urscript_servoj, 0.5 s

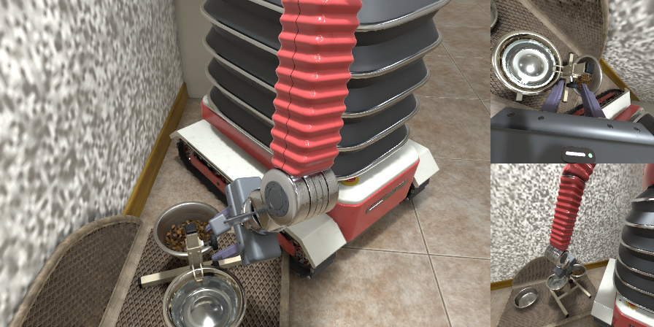R joints 49 111 52 134 -45 -81, 207 -430 245, -55 -13 -82, -80 34 48, 44. Camera 587 -665 819, -59 47 -65, 63 78 -1
servoj([0.8614, 1.9309, 0.9032, 2.3457, -0.7867, -1.4101])
rq_move(167)

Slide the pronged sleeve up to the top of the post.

servoj([0.9313, 1.7960, 1.2263, 1.9374, -0.4339, -0.9509])
